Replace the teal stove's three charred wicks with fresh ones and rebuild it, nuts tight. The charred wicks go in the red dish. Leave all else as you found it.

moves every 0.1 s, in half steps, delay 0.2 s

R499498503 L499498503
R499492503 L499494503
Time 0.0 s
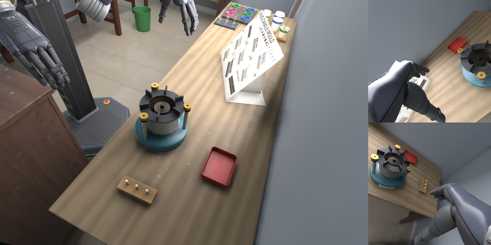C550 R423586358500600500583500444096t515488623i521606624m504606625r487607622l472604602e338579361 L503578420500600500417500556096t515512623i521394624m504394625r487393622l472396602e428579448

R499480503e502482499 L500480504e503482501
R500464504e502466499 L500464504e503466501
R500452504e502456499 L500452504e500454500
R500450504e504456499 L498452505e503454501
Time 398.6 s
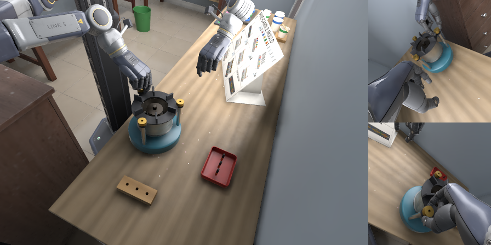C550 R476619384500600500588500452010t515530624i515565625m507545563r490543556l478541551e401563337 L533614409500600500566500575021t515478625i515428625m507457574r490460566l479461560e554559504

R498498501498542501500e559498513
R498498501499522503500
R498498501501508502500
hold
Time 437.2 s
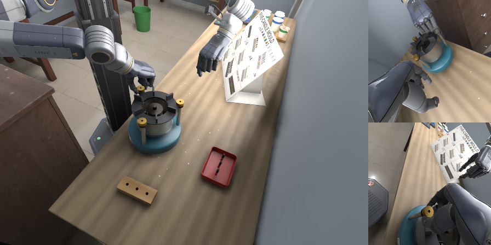C550 R476619384500600500577501564010t515529624i515565625m507545563r490542557l478541551e388557338 L534614410500600500566500575021t515478625i515428625m507457574r490460566l479461560e554559504

R496498501500560500500e503476503
R496498501500560500500
R496498501500562500500
R496498501500564500500
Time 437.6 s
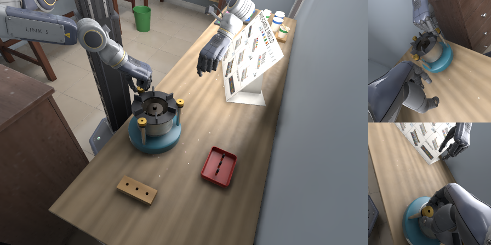C550 R476619384499600500598501521010t515529624i517565625m507545563r490543556l478542551e386545339 L534614410500600500566500575021t515478625i515428625m507457574r490460566l479461560e554559504

R498498501499568498500
R498498501498576501500
R498498501498582501500
R498498501500580500500t505519494e611522508
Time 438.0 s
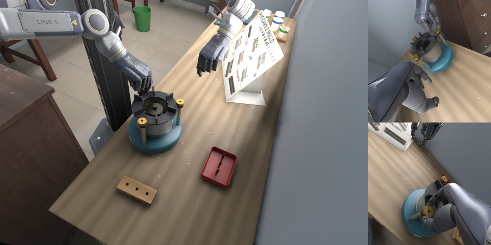C550 R476619384500600500596500471010t515529624i517565625m507545563r490543556l478542551e393552338 L534614409500600500566500575021t515478625i515428625m507457574r490460566l479461560e554559504

R498498501500572500500e603502516
R498498501498558501500
R498498501498540501500
R498498501501520502500
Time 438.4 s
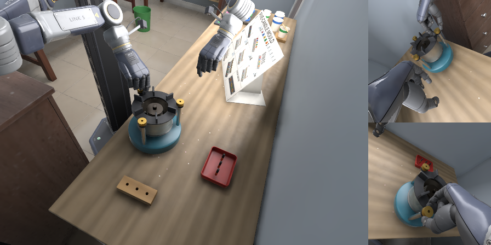C550 R476619384500600500566500425011t515529624i517564625m507545563r490543556l478542551e414557339 L534614409500600500566500575021t515478625i515428625m507457574r490460566l479461560e554559504

hold
R498498501500502500500
hold
hold
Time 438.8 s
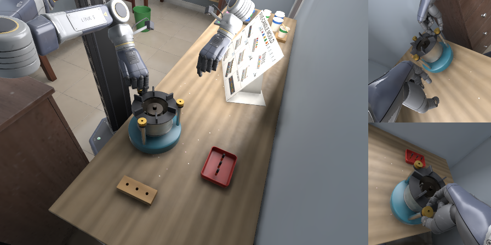C550 R476619384500600500555500416011t516529624i517564625m507545563r490543556l478542551e422559340 L534614409500600500566500575021t515478625i515428625m507457574r490460566l479461560e554559504

Rt503513496i500487496
R497498503500496500500t501503499i500497499e498492501
R497498503500482500500t500499500i501501500e481484495
R496498501500468500500t500498500i501502500
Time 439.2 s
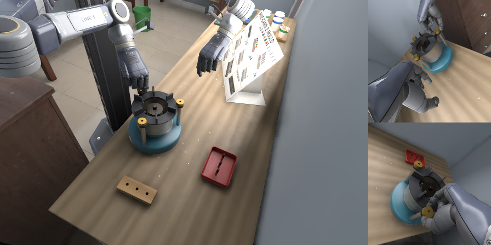C550 R476619384500600500555500416011t516528624i516564625m507545563r490543556l478542551e422559341 L534614409500600500566500575021t515478625i515428625m507457574r490460566l479461560e554559504

R496500501500448500500t500497500i501502500
R496500501500432500500t500496500i500503500e404480484
R496500500500418500500t500497500e385470491
R496500500500408500500i500502500
